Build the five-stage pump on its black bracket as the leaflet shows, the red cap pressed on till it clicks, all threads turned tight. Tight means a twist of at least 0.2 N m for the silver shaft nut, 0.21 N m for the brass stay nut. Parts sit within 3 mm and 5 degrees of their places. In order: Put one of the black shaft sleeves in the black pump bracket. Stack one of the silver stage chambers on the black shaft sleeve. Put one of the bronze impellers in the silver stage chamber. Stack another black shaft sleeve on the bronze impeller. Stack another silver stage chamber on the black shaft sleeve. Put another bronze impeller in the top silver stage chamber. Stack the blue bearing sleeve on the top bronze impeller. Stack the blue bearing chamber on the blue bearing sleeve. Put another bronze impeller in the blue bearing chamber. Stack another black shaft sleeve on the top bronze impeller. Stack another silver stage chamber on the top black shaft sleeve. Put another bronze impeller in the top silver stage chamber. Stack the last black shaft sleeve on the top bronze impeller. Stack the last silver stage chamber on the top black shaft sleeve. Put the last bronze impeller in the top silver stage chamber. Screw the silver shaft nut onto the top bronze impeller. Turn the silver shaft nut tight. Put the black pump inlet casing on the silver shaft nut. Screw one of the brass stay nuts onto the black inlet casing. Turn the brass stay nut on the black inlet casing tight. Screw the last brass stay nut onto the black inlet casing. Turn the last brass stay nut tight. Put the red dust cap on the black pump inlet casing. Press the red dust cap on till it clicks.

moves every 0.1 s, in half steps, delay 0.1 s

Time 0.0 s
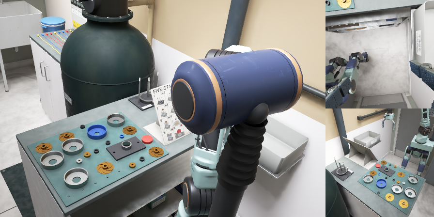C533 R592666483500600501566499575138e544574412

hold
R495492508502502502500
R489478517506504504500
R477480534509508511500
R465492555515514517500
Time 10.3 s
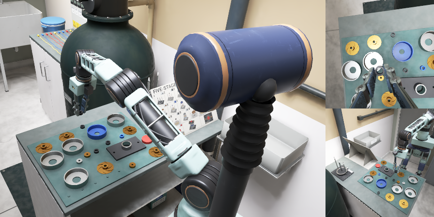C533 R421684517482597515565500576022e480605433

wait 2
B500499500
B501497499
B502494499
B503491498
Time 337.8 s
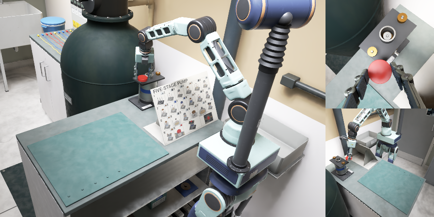C533 R488683617496595530599501513056e546588533

R534488595500490500500
R531500589502492500500
R521516562
R511528533
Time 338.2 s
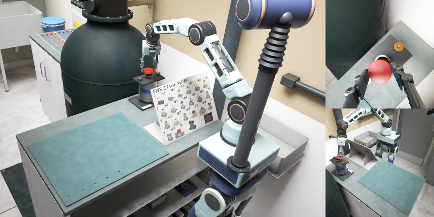C533 R495683635494595530598500519056e549596545

R503520512
hold
hold
R500500500
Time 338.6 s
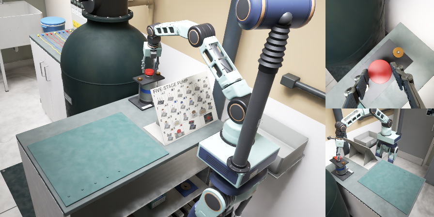C533 R495685637494595530598500519056e548597546

hold
hold
hold
R502500500
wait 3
R500508502498498500500
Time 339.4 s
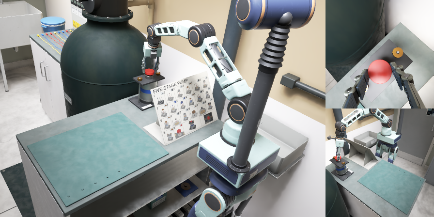C533 R495685637494595530598500519056e549597546

R500514502496498500500
R500516502
R498512500
R498512498
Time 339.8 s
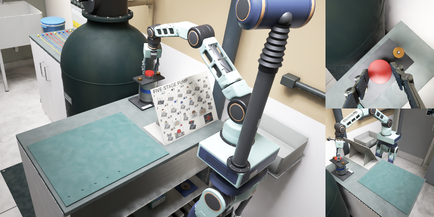C533 R495688637494596529598501519056e548600547

R500512500
R500512500
R500512500
R500512500
